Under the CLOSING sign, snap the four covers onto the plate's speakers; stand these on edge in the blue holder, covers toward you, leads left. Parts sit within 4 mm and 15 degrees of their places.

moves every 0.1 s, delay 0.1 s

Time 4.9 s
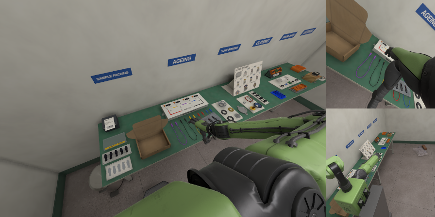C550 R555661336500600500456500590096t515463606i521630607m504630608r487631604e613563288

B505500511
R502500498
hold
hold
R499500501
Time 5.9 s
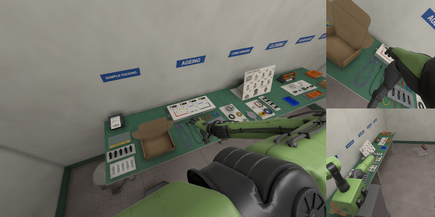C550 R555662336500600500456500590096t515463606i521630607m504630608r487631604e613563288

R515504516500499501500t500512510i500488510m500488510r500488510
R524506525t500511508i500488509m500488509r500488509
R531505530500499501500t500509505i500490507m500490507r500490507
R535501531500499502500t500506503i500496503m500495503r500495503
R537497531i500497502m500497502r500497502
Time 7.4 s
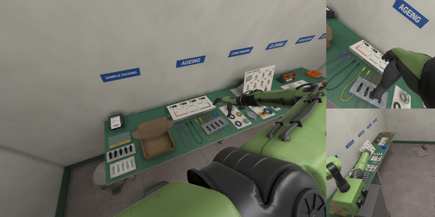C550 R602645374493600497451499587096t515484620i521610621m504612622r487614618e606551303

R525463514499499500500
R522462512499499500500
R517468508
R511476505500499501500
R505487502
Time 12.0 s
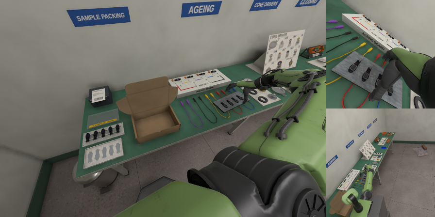C550 R616622382492600496449499586096t515481619i521613620m504613621r487614618e603545308

R500501499
hold
hold
R498505498500499500500
R497509496501498499500
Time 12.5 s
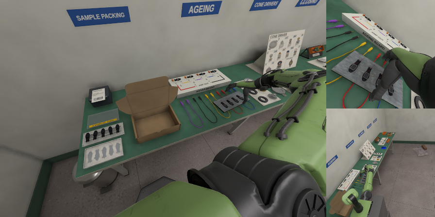C550 R616623382492600496449499586096t515481619i521613620m504613621r487614618e603546308

R498513497501500499500
R499514498502503499500
R500513499502503499500
R500510500502502498500
R499507500
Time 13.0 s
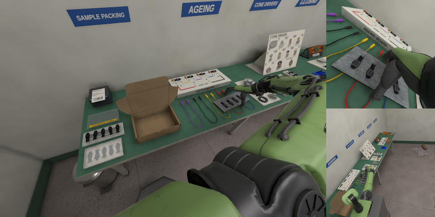C550 R616629381494600499451498587096t515481619i521613620m504613621r487614618e604548306

R499505500
R500502500500500499500
hold
hold
R499501499
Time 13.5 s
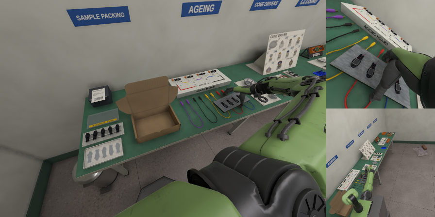C550 R616631381496600500451498587096t515481619i521613620m504613621r487614618e604548306

Rt500503502i500496502m500497502r500496503
Rt500510505i500489505m500489504r500488504
Rt500511505m500489504r500487503
Rt500510503i500491503m500490502r500494501
Rt500506501i500498500m500501500r500500501
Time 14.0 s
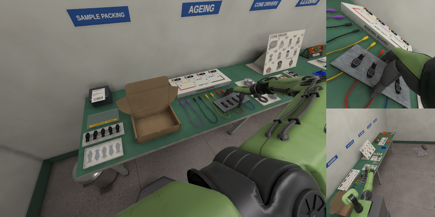C550 R616631381496600500451498587096t515490623i521604624m504605625r487603621e605548306

Rt500522502i500490502m500497500
Rt501539501i499480503m500492501r500499501
R500500500t501538500i499478503m500489501r500493501
Rt501539501i499473504m500482501r500495501
Rt500529502i500478504m500485501r500496501
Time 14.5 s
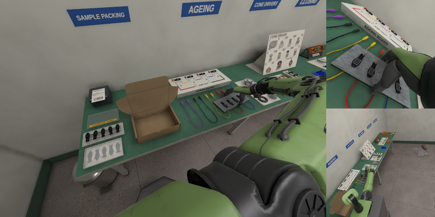C550 R616631381496600500451498587095t515494624i521604624m504604625r487604622e605548306

Rt500520503i500484503m500489501
Rt500519503i500486503r500498500
Rt500522503i500485503
Rt500524503i500484503
Rt500526503m500490501r500498500
Rr500497501
R500497499t500525503e501497499
R500493499i500483503e501493499
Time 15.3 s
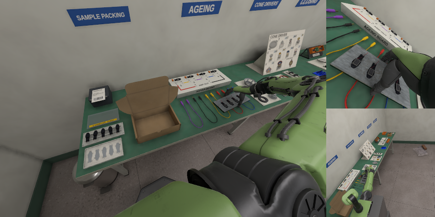C550 R616631381496600499451498587096t515492624i521603625m504603625r487603622e605548306

R500492499t500526503i500482503m500489500e501493499
Rt500529502i499480503m500487500
Rt500529502
Rt501518500i500494500m500493500
Rt501486498i501514498m500508500r500500499
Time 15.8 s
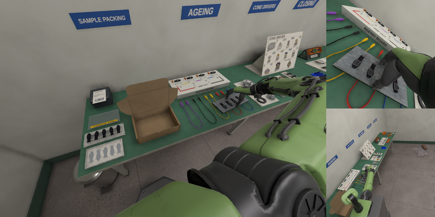C550 R616631381496600500451498587066t515507626i520585627m504591625r487600623e605548307

Rt500483497i500518497
R500501500t499482497i500514498m500509500r500500499 B500500500
Rt500489497i500503500m500506500
R500501499t500500499
Rt500505501i500497500
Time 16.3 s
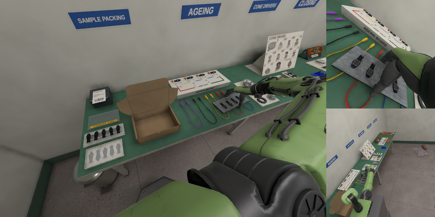C550 R616631381496600500451498587096t515488623i521601625m504601625r487600622e605548306

Rt500506501m500499500
Rt500494498i500509497m500509498r500510499
Rt500490496i500512496m500512497r500512497
Rm500509498
Rm500502499
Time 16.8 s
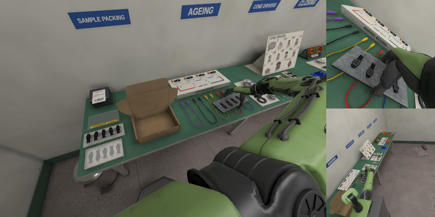C550 R616631381496600499451498587096t515485621i521609622m504611623r487610620e605548305

hold
hold
hold
R498500501499500499500
R498502501499500498500
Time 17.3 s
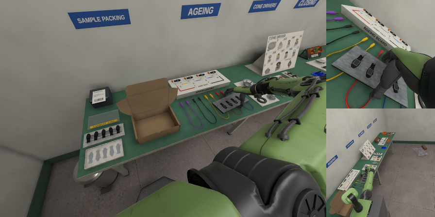C550 R616631381496600499451499587096t515483620i521611621m504611623r487612619e605548306

R498505500500500498500
R499506500501500498500
R500505500501500498500
hold
hold
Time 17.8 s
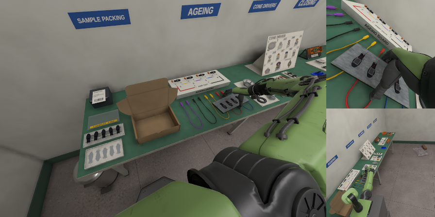C550 R615634381499600499451500587096t515483620i521611621m504611623r487612619e604548306

hold
R500500500t500506503i500493503m500493502r500494503
Rt500510504i500489504m500488502r500489503
Ri500490503m500489502r500489502
Rt500507502i500503499m500497501r500489501
Rt500499499i500502499m500496501r500498501
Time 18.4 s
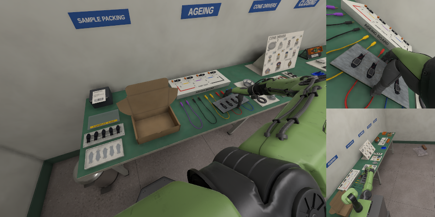C550 R615633381500600500451500587096t515490623i521604624m504604624r487602621e604548306

Rt500516502i500492502m501492501r500496501
R500501499t501533502i499480504m501486501r501493501
Rt501540500i499478504m501483501
Rt501540500i499478504m500481500r501492501
Rt502548500i500471503m500475499
Rr500491502
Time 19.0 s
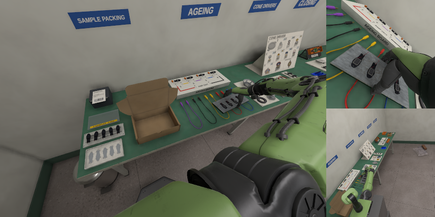C550 R615633381499600500451500587095t515493624i521603624m504603625r487602621e604548306

Rm501476499
hold
Rt502550499i499473503m501478499r501494501
hold
R501501497
R501498497e502497498
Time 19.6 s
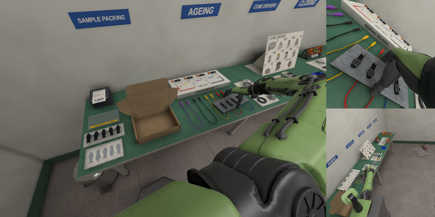C550 R615633382500600499451501587095t515492624i521602625m504601625r487601622e604547307

R501495498e502494498
R501494498e501494498
hold
hold
Rt502530495i500473500m500480498r500496500
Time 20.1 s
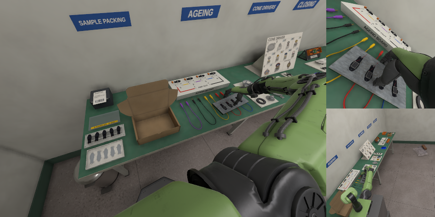C550 R615632382501600498451502587044t516528626i520587628m504586625r488596623e604547307

Rt499473500i501502497m500503501r499491499
R501501501500500500500t498460501i501515497m500514501r499499499
Ri501520497
Rt499479498i500511499r500504500
Rt500493499i500501500
